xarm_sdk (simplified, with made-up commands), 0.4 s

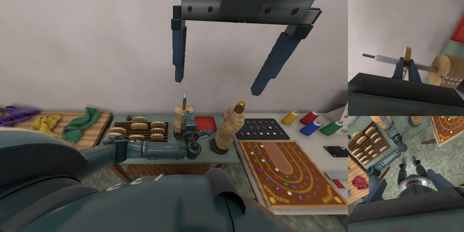R 288 16 1340, 0 0 -100, 0 -100 0, 110. L 549 94 984, 94 33 1, 1 0 -100, 14. Base. Head 18 46. Camera 106 26 1432, 66 22 -72, 32 -95 0
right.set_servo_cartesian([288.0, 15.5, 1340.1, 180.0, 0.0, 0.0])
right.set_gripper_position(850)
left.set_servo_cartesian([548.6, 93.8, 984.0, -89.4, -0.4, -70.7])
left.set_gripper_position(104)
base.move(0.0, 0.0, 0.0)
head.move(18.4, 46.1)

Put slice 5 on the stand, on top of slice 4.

right.set_servo_cartesian([288.1, 15.6, 1340.3, 180.0, 0.0, 0.0])
left.set_servo_cartesian([548.6, 92.6, 910.3, -89.6, -0.4, -70.9])
left.set_gripper_position(66)
